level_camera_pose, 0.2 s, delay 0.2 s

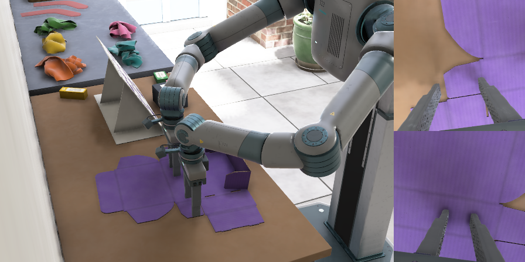R -85 944 1309, 0 100 0, -30 0 96, 40. L -25 927 1109, -1 100 4, -27 -4 96, 70. Base. Camera 959, -1 52 85, 100 1 0
R479736577500600500470500596040 L494732527499600504473496596070 B500500500

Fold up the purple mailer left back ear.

R479738577500600500471500596040 L493737528499600504473496596070
